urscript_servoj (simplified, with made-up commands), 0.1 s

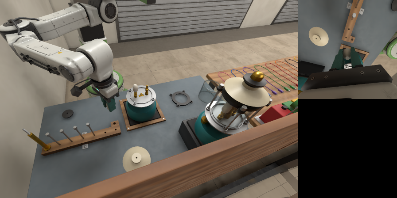R joints 76 87 -87 103 -93 94 102, 736 -182 199, 1 -1 -100, -97 -26 0, 23. Torso joints 441. Base. Camera 1107 -257 637, -54 39 -75, 55 83 4
servoj([1.3340, 1.5126, -1.5141, 1.8003, -1.6236, 1.6369, 1.7734])
rq_move(192)
set_torso([0.441])
set_base([0.000, 0.000, 0.0000])

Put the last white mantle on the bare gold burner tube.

servoj([1.2458, 1.5474, -1.4773, 1.8958, -1.5649, 1.6659, 1.9592])
rq_move(195)
set_base([0.000, 0.000, 0.0002])
